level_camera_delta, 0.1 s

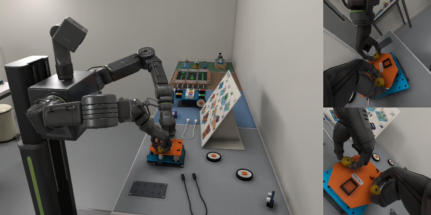R -12 570 941, -1 100 1, 100 1 -5, 19, tips 12 24 104, 20 55 106, 5 56 105, -8 34 48, -18 34 44. L 5 569 1043, 0 100 1, -15 -1 99, 19, tips 14 -23 104, 20 -55 105, 6 -56 105, -8 -34 49, -18 -34 44. Base. Camera 645, -1 38 92, 100 1 0

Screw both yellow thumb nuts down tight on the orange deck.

R501499501499558500485t502509498i500495499m500496499r500501499l500501499 L500500500499558501485t500490497i499503499m500504499r500499500l500499499 B500500500
